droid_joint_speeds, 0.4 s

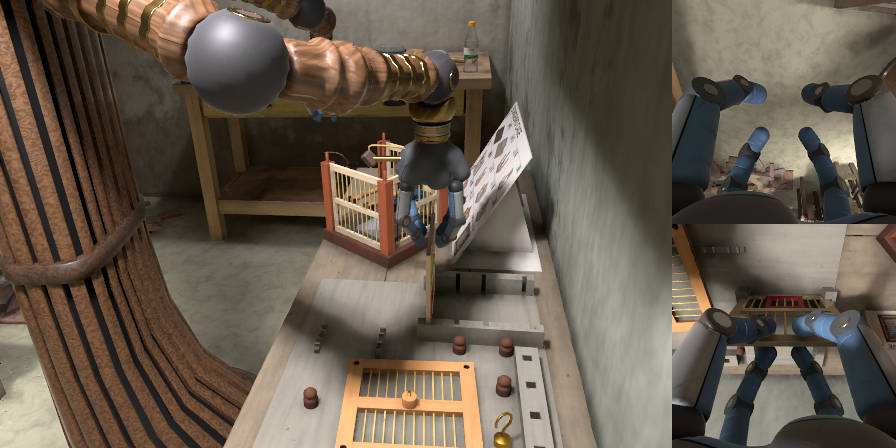R joints 43 76 -105 100 73 -78 23, 658 -173 183, 0 0 -100, 79 61 0, 32, tips 0 -26 178, 26 0 178, 0 26 179, -26 0 179. L joints 40 67 93 53 -73 -74 36, 367 939 105, 0 1 -100, 67 -74 -1, 60, tips 0 40 179, 39 0 179, 0 -40 179, -40 0 179. Torso joints 489. Camera 584 -1123 673, -9 89 -44, 100 7 -7

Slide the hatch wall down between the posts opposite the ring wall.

[0.00, 0.00, 0.00, 0.00, 0.00, 0.00, 0.00, 0.87, 0.000, 0.010, 0.000, -0.010, 0.000, 0.000, -0.001, -0.012, 0.000, 0.011, 0.001, 0.000, 0.00, 0.00, 0.00, 0.00, 0.00, 0.00, 0.00, 0.69, 0.000, 0.000, 0.000, 0.000, 0.000, 0.000, 0.000, 0.000, 0.000, 0.000, 0.000, 0.000, 0.000]
